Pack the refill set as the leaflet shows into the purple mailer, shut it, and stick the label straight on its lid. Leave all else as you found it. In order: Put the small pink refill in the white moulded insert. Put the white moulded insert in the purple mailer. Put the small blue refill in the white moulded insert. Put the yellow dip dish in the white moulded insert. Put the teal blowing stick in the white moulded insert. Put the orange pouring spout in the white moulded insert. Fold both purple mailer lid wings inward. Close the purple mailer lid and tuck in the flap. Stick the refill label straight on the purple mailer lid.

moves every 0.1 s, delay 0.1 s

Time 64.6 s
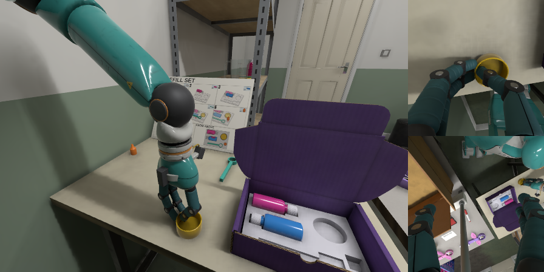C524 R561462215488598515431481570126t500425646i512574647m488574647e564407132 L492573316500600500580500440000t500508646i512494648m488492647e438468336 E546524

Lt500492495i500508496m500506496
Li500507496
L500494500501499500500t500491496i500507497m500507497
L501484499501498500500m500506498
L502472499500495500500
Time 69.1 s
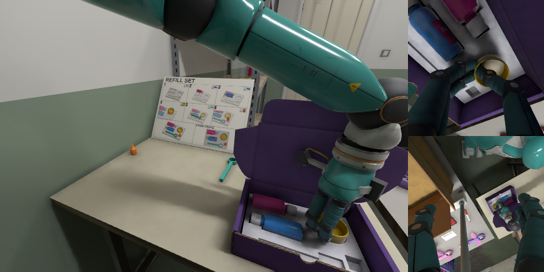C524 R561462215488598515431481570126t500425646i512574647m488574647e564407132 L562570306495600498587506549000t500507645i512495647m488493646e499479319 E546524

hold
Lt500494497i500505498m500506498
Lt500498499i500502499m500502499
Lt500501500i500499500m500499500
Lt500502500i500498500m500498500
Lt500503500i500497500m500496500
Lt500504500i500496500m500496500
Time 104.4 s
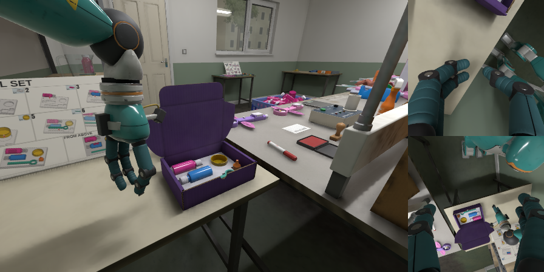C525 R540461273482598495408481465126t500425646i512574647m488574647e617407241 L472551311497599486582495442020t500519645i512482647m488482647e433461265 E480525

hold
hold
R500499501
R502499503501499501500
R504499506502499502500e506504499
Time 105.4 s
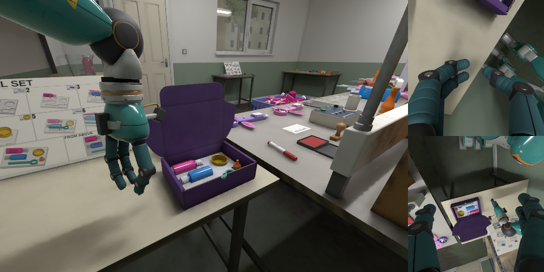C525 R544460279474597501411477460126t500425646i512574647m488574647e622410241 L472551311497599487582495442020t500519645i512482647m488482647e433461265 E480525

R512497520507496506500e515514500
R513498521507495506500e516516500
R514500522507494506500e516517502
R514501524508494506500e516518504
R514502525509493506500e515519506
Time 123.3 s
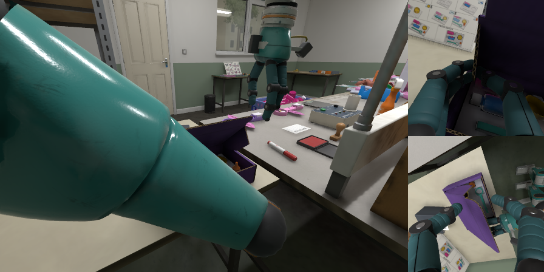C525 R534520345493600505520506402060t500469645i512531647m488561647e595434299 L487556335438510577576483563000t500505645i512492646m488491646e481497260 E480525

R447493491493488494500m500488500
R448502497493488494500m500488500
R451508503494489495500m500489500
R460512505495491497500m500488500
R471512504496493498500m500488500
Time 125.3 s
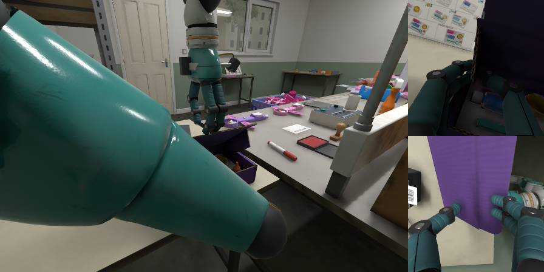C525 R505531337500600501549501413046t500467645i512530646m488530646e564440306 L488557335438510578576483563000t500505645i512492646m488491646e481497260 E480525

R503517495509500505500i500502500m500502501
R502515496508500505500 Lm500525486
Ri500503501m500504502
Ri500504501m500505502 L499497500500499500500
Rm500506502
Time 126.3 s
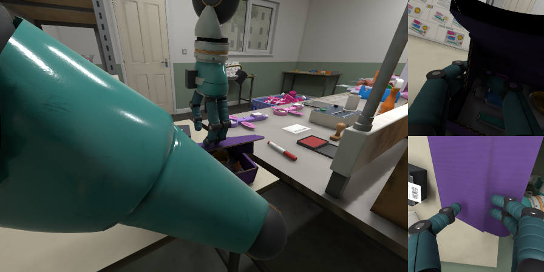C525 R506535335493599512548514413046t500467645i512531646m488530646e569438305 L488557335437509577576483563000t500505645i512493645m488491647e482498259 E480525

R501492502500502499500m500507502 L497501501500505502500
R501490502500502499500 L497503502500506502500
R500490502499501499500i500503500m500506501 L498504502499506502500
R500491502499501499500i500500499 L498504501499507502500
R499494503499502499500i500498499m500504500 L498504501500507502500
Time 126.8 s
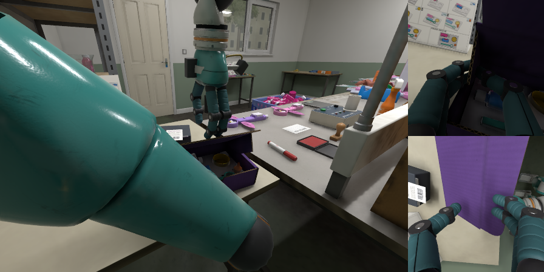C525 R506531336494599511546513412049t500467645i512534648m488533648e569436304 L487557336444506583581486556000t500505645i512493645m488491647e479496261 E480525

R499497504499502499500i500497499 L498504501500507503500
R499500503499502499500m500501499 L498504501500507503500
R499501503499502499500m500499499 L497504501500507503500
R499501503499502499500 L498504501501508503500
R500501503499501499500m500497499 L497504501501508503500
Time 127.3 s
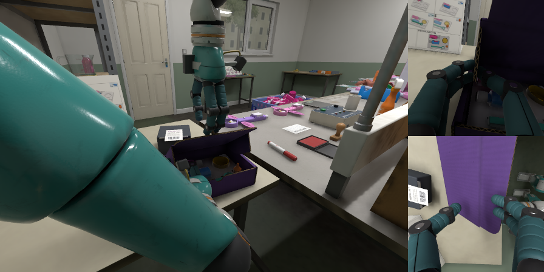C525 R505529338497600509543510410049t500467645i512532647m488535647e568436304 L486559337457503590590491544000t500506645i512493646m488492646e476495262 E480525

R500501502499501500500m500497500 L497504501500505502500
Rm500497500
hold
R500500501
hold
R497501499497501498500
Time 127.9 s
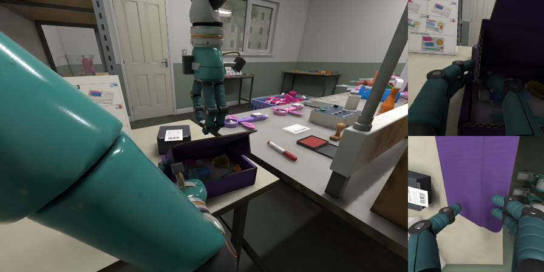C525 R505529339497600508542509410047t500467645i512532647m488532647e567437305 L485559337462501593592494538000t500506645i512493646m488492646e474495263 E480525

R492502495491502496500 L500503501
R490505492489503496500
R492509494491502497500
R497511495497501499500
R500510493504501501500
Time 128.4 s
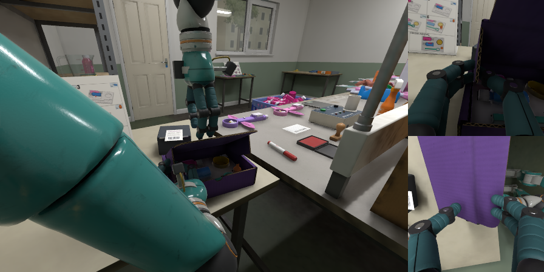C525 R502532335503600495539494408047t500467645i512532647m488532647e561443306 L485560337462501593592494538000t500506645i512493646m488492646e474495263 E480525

R503509492508500503500
R504510491509500504500
R503512492511500505500e505486496
R503515494512500505500i500502501m500503501e500486495
R502516496512500504500i500503501m500504501e498491497
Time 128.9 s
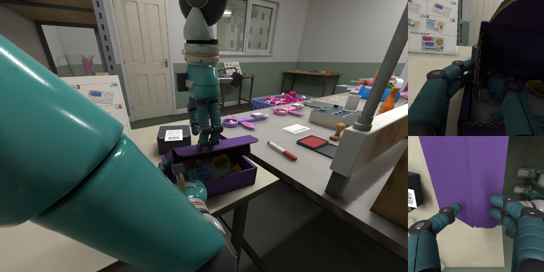C525 R503537332496599511538512408044t500467645i512529646m488529646e564438305 L485560337462501593592494538000t500506645i512493646m488492646e474495263 E480525

R501515499510500504500i500504501m500505501e498498499
R500513501506500503500m500506501e498502501
Ri500505501e498501500
Rm500505501
Rm500502500
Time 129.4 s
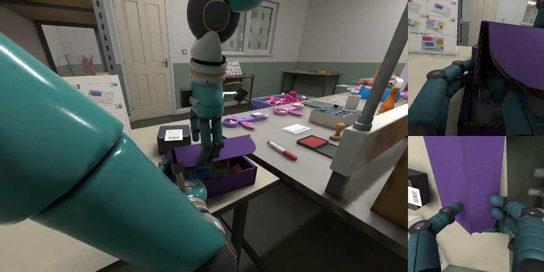C525 R503541332491597522537524410047t500467645i512530646m488533647e563436304 L485560337462501593592494538000t500506645i512493646m488492646e474495263 E480525

Ri500505502m500499500
R500505501504500501500m500497500e501502501
R500509503509500503500e503506502
R499512504510500504500m500498500e502509503
R497512507506499503500e499509503
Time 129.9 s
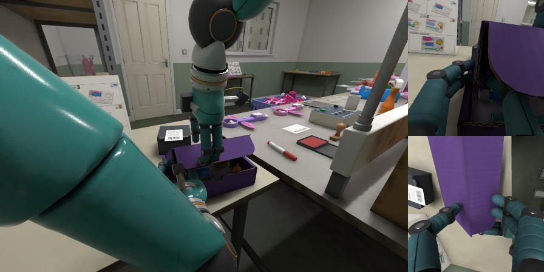C525 R503543332489595528536530412048t500467645i512533647m488532647e564437305 L485560337462501593592494538000t500506645i512493646m488492646e474495263 E480525

R497511509500499501500i500499499
R496509511495500498500i500497499 L500502500500501499500
R496507513492501496500
R495506514488500495500
R496505511489500496500i500497499
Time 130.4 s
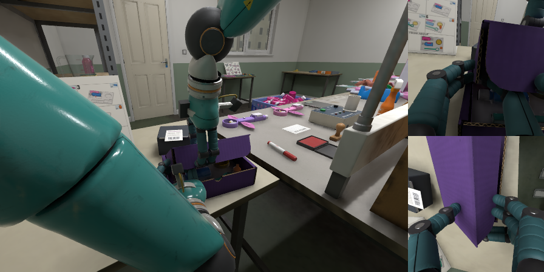C525 R502547336490596526537527411049t500467645i512534647m488533647e562442306 L485560337463501593593493537000t500506645i512493646m488492646e474495263 E480525

Rt500503500i500496499m500496500
R499502503499500499500t500505500i500493499m500493499
hold
Ri500493499
hold
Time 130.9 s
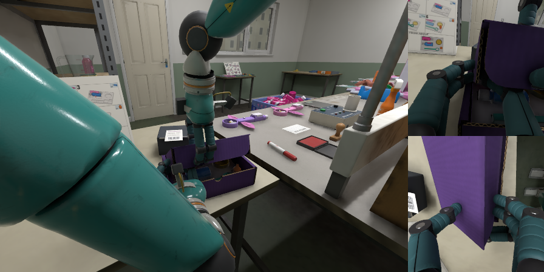C525 R500548338494599516538517409048t500469645i512535647m488534647e561447307 L485560337463501593593493537000t500506645i512493646m488492646e474495263 E480525

hold
L500500501500500500500
Rm500493499
Rt500503499
L500501500
hold
Lt500487494i500510496m500513494
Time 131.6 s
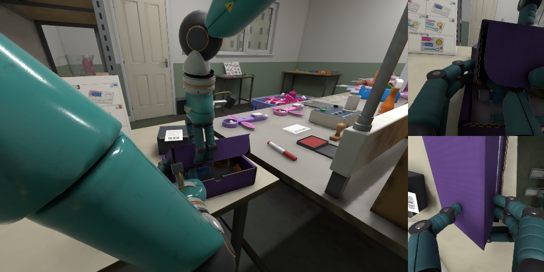C525 R500548339494598516538518409047t500469645i512534647m488534647e561446307 L485560337463501593593494537000t500506645i512493646m488492646e474495263 E480525

L500502500500500500500t500499500i500501500m500501500
R501501500 L500502500499500501500t500501500i500499500m500499500
R501500500 L500502500499500503500t500502500i500498500m500497500
Rt500504500 L501501497498500504500t500503499i500497499m500496499
L504500489498500505500t500503499i500497499m500496500
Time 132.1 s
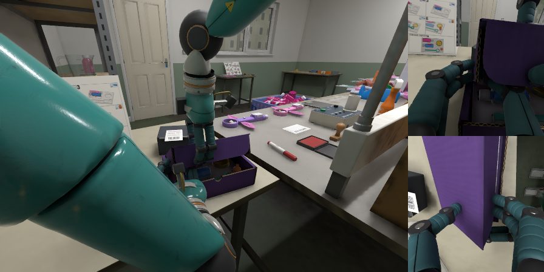C525 R501548338494598516538517409047t500468645i512533647m488533647e561446307 L485560337463501593593497537001t500509646i512490646m488490646e474495263 E480525

L506499483498500504500i500497499m500496500
L506498481i500498500
L505498481i500499500
R500501500 L503498481t500503500i500501500m500501500
L500498481i500500501
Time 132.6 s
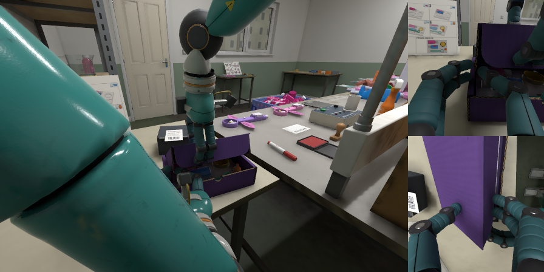C525 R501547338494598516538517409047t500468645i512533647m488533647e561446307 L488559327463502593593502537008t500511645i512487645m488486646e476492263 E480525

L494497483t500503501
L490495484
L488492487m500500501
L487491489
L486490491
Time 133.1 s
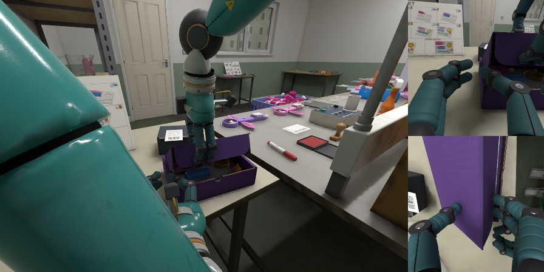C525 R501547338494598516538517409047t500468645i512533647m488533647e561446307 L484556319463502593593502537011t500515646i512487646m488487646e473488265 E480525

L488492493
hold
hold
L500500500
hold
hold
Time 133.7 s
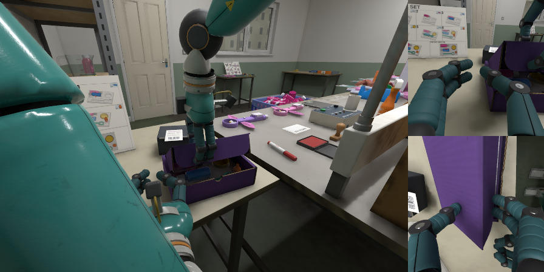C525 R501547338494598516538517409047t500468645i512533647m488533647e561446307 L480553316463502593593502537011t500515646i512487646m488487647e470484266 E480525

R502507497505500502500
R503513494511500504500
R504515493512500505500e499497499
R504516493512500505500e505507503
R504517494512500505500t500505499i500497500e510518505
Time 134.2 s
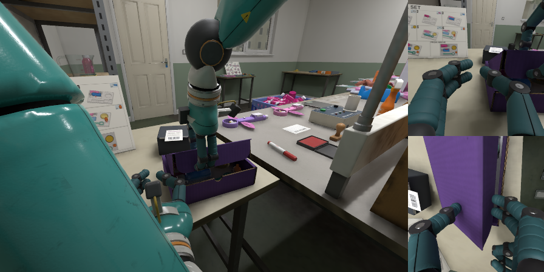C525 R501550337490596526537528411047t500468645i512532647m488532647e560444306 L480553316463502593593502537011t500515646i512487646m488487647e470484266 E480525

R503516495511500505500e513524506
R501509498508500503500e509516504
R500505499503500501500
hold
hold
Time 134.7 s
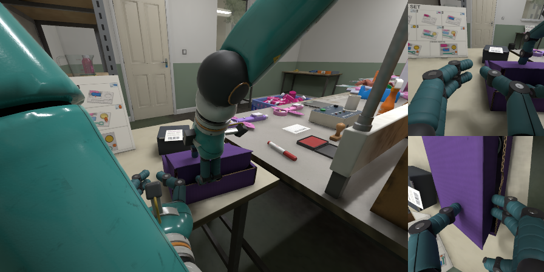C525 R502557335483589543535546418047t500468645i512532647m488532647e565451309 L480553316463502593593502537011t500515646i512487646m488487647e470484266 E480525

R500501500499500500500t500504499i500498499m500497499
R501502499494500498500t500501500i500499500m500499500
R501503498489500496500t500499500i500501500m500501500
R502504497487500494500t500499500i500502500m500502500
R502504497485500494500t500498500i500503500m500503500
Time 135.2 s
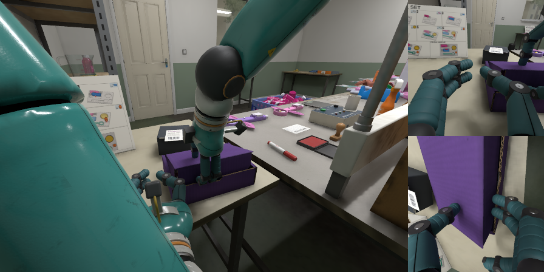C525 R503557334485592536536539415051t500466645i512534647m488533647e564450308 L480553316463502593593502537011t500515646i512487646m488487647e470484266 E480525

R502505497484500494500t500497500i500505500m500504500
R501506498484500494500t500497500i500504500m500504500
R500504499484500493500t500497500
R500503499484500493500
R500503500484500494500
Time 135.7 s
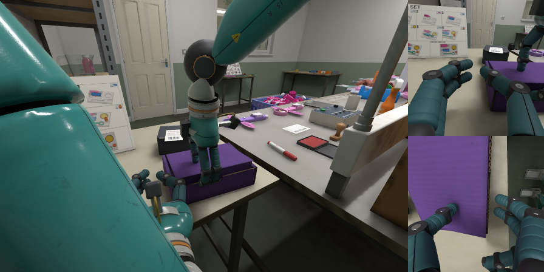C525 R503558333496599510538511408059t500461645i512538647m488537647e561454309 L480553316463502593593502537011t500515646i512487646m488487647e470484266 E480525

R500504500484500494500
R500505499488500496500t500500501
R500506499494500498500
R500506498
R501507498
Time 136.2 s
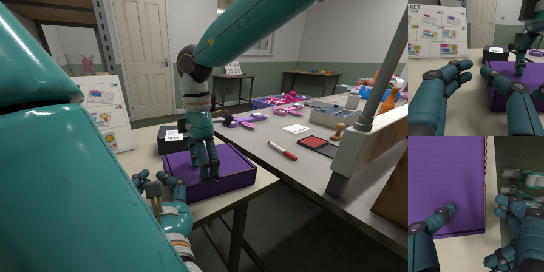C525 R503559333504599489538488408061t500459646i512538647m488538647e557462309 L480553316463502593593502537011t500515646i512487646m488487647e470484266 E480525

R501509498t500502501
R500500501500500500500
R500500500t500501501
Rt500501500
hold
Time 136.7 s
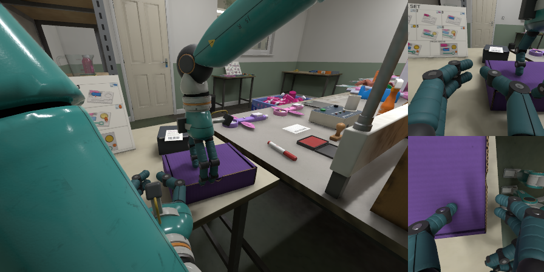C525 R503559333504599491538490408059t500461646i512538647m488538647e558462309 L480553316463502593593502537011t500515646i512487646m488487647e470484266 E480525

hold
hold
R493493505503489499500t500502500i500498500m500498500
R486486511506478499500t500505500i500495500m500495500
R482483516508472499500
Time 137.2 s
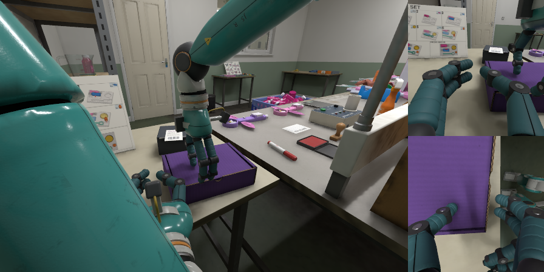C525 R502558334505600492543491410059t500461646i512538647m488538647e556462309 L480553316463502593593502537011t500515646i512487646m488487647e470484266 E480525

R482486517509470498500t500506500i500495500m500495500
R482489519509470498500t500506500i500495500m500495500
R481492519509470498500t500506500i500494500m500495500
R481497519510469499500t500506500i500494500m500495500
R480502519510469499500t500506500i500494500m500495500
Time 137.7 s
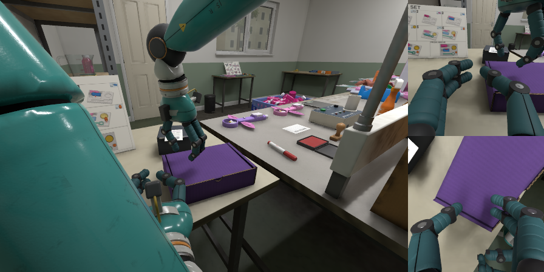C525 R491551345506599514587501451042t500470646i512530647m488530647e548460307 L480553316463502593593502537011t500515646i512487646m488487647e470484266 E480525

R480505519509470498500t500506500i500494500m500495500 L500500500
R481506521509469498500t500506500i500494500m500495500
R482506521510469499500t500506500i500494500m500495500
R483507521510470499500t500506500i500494500m500495500
R484508520509471499500t500506500i500494500m500495500
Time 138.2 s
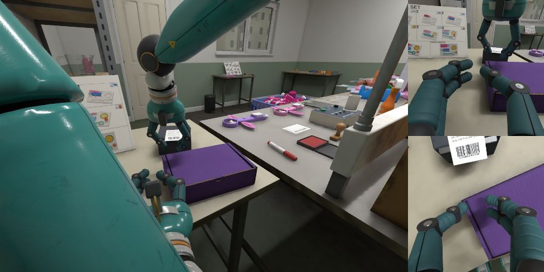C525 R480553356495595532600503507026t500479646i512522647m488523647e543464306 L480553316463502593593502537011t500515646i512487646m488487647e470484266 E480525

R486508519508474499500t500506500i500494500m500495500
R491512514505484499500t500506500i500494500m500495500
R495514509502494500500t500506500i500494500m500494500
R498516504t500506500i500494500m500494500
R500516501t500506500i500494500m500494500
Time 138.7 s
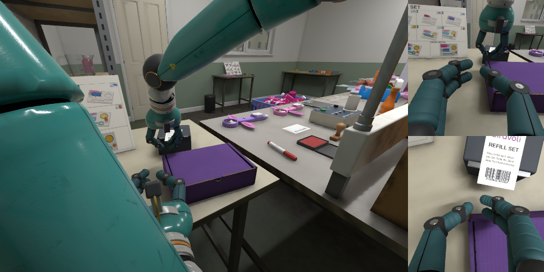C525 R475559364486592538593499537009t500488646i512513647m488516647e540473305 L480553316463502593593502537011t500515646i512487646m488487647e470484266 E480525

R502510496t500506500i500494500m500494500
R505504491i500494500m500494500
R507500490t500503499i500495499m500494499
R507501489m500494499e506487503
R506500489t500507497i500494498m500495498e505487502
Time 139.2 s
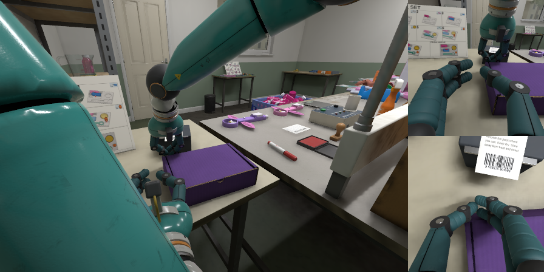C525 R477563361486591538593499537000t500494646i512506647m488507646e541474305 L480553316463502593593502537011t500515646i512487646m488487647e470484266 E480525

R506498489t500516492i500488494m500490495
R504492495t500523485i500482490m500484491
R501485500t500514492i500489494m500491495
R501480501t500509495i500492496m500494497
R503480499t500502499i500497499m500499500
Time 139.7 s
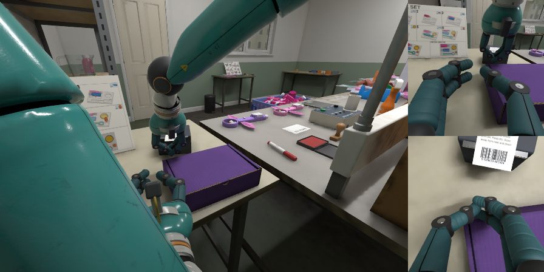C525 R479558358485591538593499537000t500499643i512503645m488504645e544467306 L480553316463502593593502537011t500515646i512487646m488487647e470484266 E480525

R503488499t500498500i500501500m500502501
hold
hold
hold
R511491496497499499500 L499494510495505508500t500502500i500497500m500497500
R524483492494498497500i500499500 L499488521489510516500
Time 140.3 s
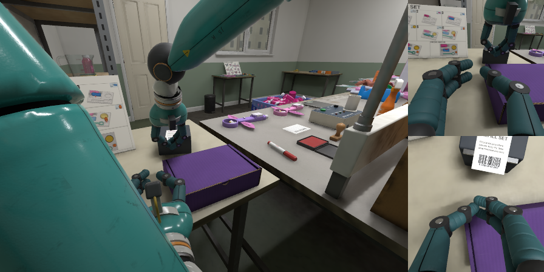C525 R480554357486591538593499537000t500497644i512505646m488506646e546463307 L480553316463502593593502537011t500515646i512487646m488487647e470484266 E480525

R537478495492498496500 L500485526487511520500
R545480499489497496500 L501487526487512520500
R549481505488497496500 L502488527486512520500
R550485510489497496500 L502489528486512520500
R548494513489498495500 L502490528486512520500
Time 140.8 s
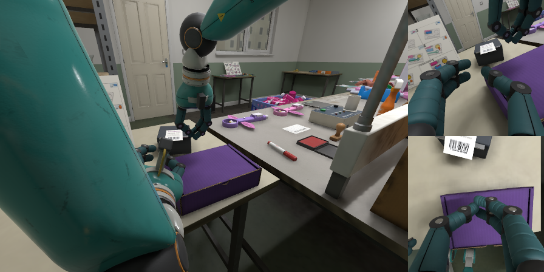C525 R499544356490597523591499541000t500496644i512504646m488506646e564455309 L480546330480514597591540513016t500517646i512484646m488484647e471467268 E480525

R544502515490498495500 L501491528487512520500
R535507514492498497500m500499500 L501494529487512519500e496479499
R526507512495498498500 L501496530486512519500e489484500
R514505507 L500498530486512520500e488489500
L499500529487512520500e489494500
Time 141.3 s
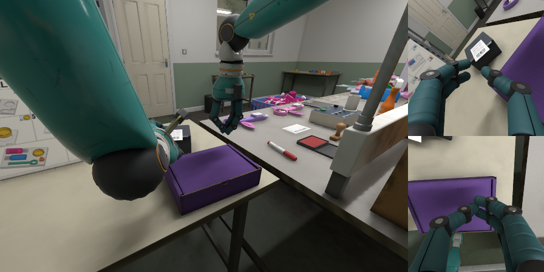C525 R521544363496600507589500545000t500496644i512504646m488505646e573459310 L481543345493533594569569481016t500517646i512484646m488484647e471454267 E480525

L497506528486512520500e490502502
L495509528486512520500e492508502
L496510526487511519500e495512502
Rt500501500 L499510523488511518500e498517502
R501501499499500500500 L501512518490510515500e500520502
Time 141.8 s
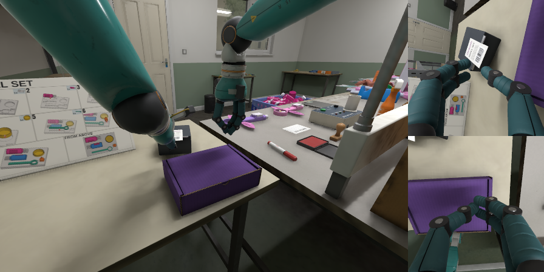C525 R522544363496600507589500545000t500496644i512504646m488505646e573460309 L479546361495554584533580451016t500517646i512484646m488484647e466456268 E480525

L501507515493507511500e501517501
R500500500 L501507512493506510500e502518501
L502507511494506509500e503519500
L502504507497504506500e502513500
L501502502e501505500
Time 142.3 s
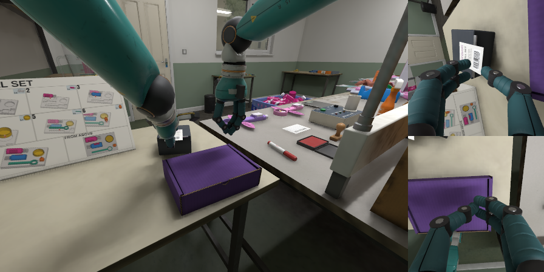C525 R522545363496600506589500545000t500496644i512504646m488505646e573460310 L480551369494565576509576436016t500517646i512484646m488484647e467466269 E480525

hold
hold
L500505502
L499511505
L499513507
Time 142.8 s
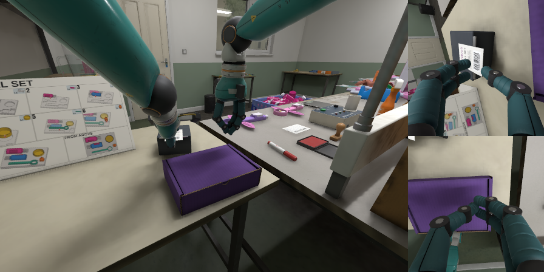C525 R522544363496600506589500545000t500496644i512504646m488505646e573460310 L480552369493565575506576435016t500517646i512484646m488484647e468469269 E480525

L499511508e495528498
L500510509e496531496
L497509509502500500500e500530495
L498507507507500501500e503520496
L499503506511500501500e504512497
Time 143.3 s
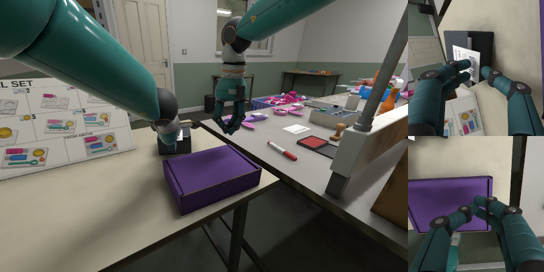C525 R522545363496600506589500545000t500496644i512504646m488505646e573460310 L480558373493565575506576435016t500517646i512484646m488484647e466483267 E480525

L501502504509500501500e504507498
Le502504499
hold
hold
Lt500498500i500501500m500503500
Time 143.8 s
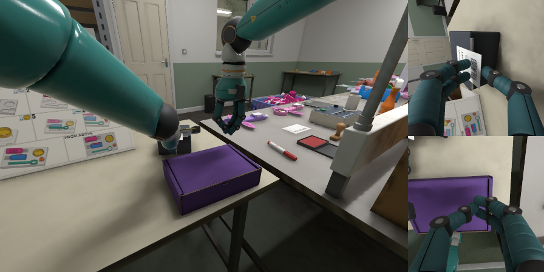C525 R522544363496600506589500545000t500496644i512504646m488505646e573460310 L479559376492556583505583444016t500517646i512484646m488484647e468487266 E480525

Lt500494500i500505500m500506500
L500500500
Lt500494500i500505500m500506500
Lt500494500i500505500m500506500
Lt500494500i500505500m500506500
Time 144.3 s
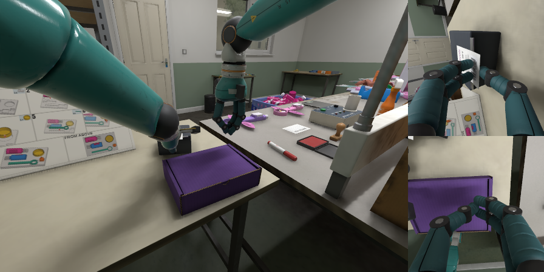C525 R522545363496600506589500545000t500496644i512504646m488505646e573460310 L479559376492556583505583444005t500511646i512488647m488489647e468487266 E480525

Li500505500m500503499
Lt500498499i500501500
Lt500495497i500503498m500506497
Lt500492496i500505497m500508497
Lt500490496i500507497m500509497
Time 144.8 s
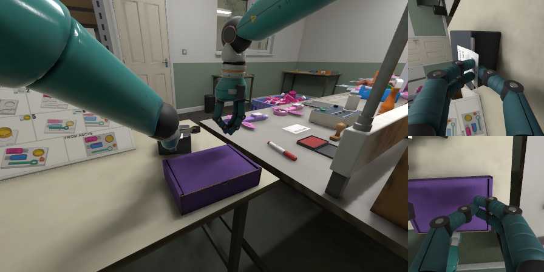C525 R522545363496600506589500545000t500496644i512504646m488505646e573460310 L479559376492556583505583445000t500508646i512491647m488491647e468487266 E480525

Lt500491496
L500499496
L501496490m500509496e491478505
L502491488t500493496e487474506
L501485492i500507497e486478504
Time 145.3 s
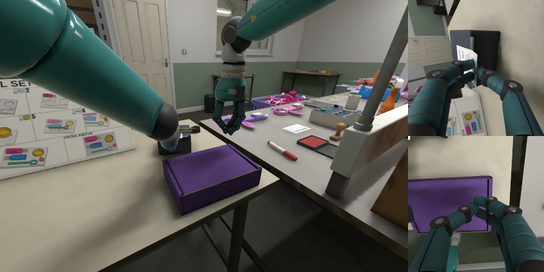C525 R522545363496600506589500545000t500496644i512504646m488505646e573460310 L479559374492556583505583445000t500506645i512491647m488492648e466482267 E480525

L500484496i500507497m500507497e487483503
L500483499t500496498i500506497m500505498e488485502
L500485500t500497499i500505498e488488502
Ri500499500 L501485500e488490502
L503482497501499500500m500504498e492486501
